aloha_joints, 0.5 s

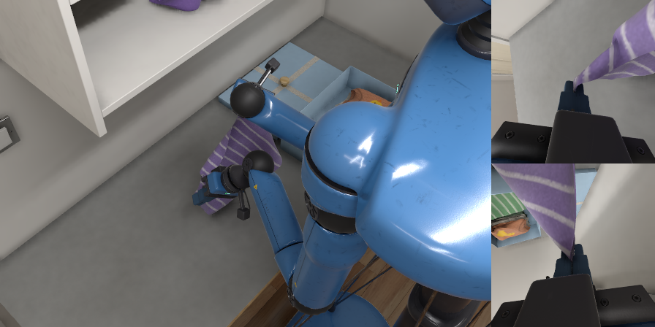R joints -34 16 109 -57 -113 -99, 516 -127 371, 40 -66 -64, 91 33 23, 6. L joints -31 -3 103 -38 -81 -1, 494 126 187, 56 37 -74, -33 -72 -61, 2. Torso joints 836. Base. Camera -82 649 1333, 39 -48 -79, -77 -64 1
[-0.536, -0.057, 1.798, -0.658, -1.406, -0.021, 0.02, -0.598, 0.284, 1.899, -0.993, -1.979, -1.734, 0.06, 0.836, 0.000, 0.000, 0.000]

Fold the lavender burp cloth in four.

[-0.490, -0.053, 1.894, -0.590, -1.498, -0.381, 0.00, -0.541, 0.210, 1.987, -0.899, -1.970, -1.699, 0.00, 0.836, 0.000, 0.000, 0.000]
